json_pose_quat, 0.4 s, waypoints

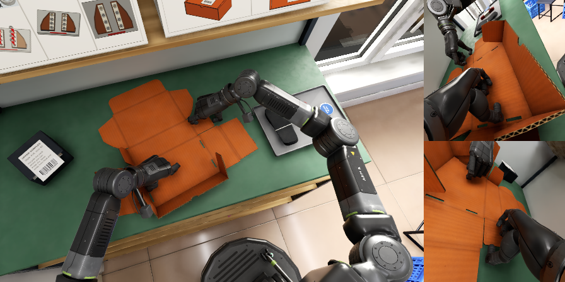R 635 -181 852, 6 13 -99, 42 90 14, 31, tips 15 15 107, 16 78 107, 6 43 74, -10 40 66, -21 39 59. L 549 45 849, 1 0 -100, -5 100 0, 29, tips 16 -16 107, 16 -78 107, 6 -44 74, -9 -40 66, -21 -39 59. Base. Camera 308 65 1652, 29 -26 -92, -61 -79 3
{"right": {"position": [0.635, -0.181, 0.852], "rotation": [0.016, 0.216, 0.974, 0.071], "gripper": 0.031, "thumb": [0.015, 0.015, 0.107], "index": [0.016, 0.078, 0.107], "middle": [0.006, 0.043, 0.074], "ring": [-0.010, 0.040, 0.066], "little": [-0.021, 0.039, 0.059]}, "left": {"position": [0.549, 0.045, 0.849], "rotation": [0.004, -0.025, 1.000, 0.000], "gripper": 0.029, "thumb": [0.016, -0.016, 0.107], "index": [0.016, -0.078, 0.107], "middle": [0.006, -0.044, 0.074], "ring": [-0.009, -0.040, 0.066], "little": [-0.021, -0.039, 0.059]}, "base": [0.000, 0.000, 0.000]}

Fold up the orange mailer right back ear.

{"right": {"position": [0.638, -0.171, 0.880], "rotation": [0.040, 0.212, 0.957, 0.191], "gripper": 0.028, "thumb": [0.017, 0.018, 0.106]}, "left": {"position": [0.549, 0.044, 0.833], "rotation": [-0.002, -0.024, 1.000, 0.001], "gripper": 0.036, "thumb": [0.017, -0.014, 0.107], "index": [0.014, -0.084, 0.109]}}
